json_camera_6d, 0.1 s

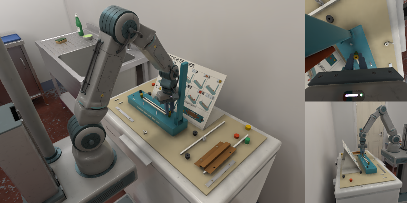R 84 49 1062, 6 81 58, -94 24 -25, 15. Base. Camera 764, -6 -81 -58
{"arm": {"position": [0.084, 0.049, 1.062], "rotation": [0.344, 0.530, -0.775, -0.937, 0.245, -0.249], "gripper": 0.015}, "base": [0.000, 0.000, 0.000]}

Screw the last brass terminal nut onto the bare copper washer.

{"arm": {"position": [0.085, 0.052, 1.064], "rotation": [0.344, 0.530, -0.775, -0.937, 0.245, -0.248], "gripper": 0.008}, "base": [0.000, 0.000, 0.000]}
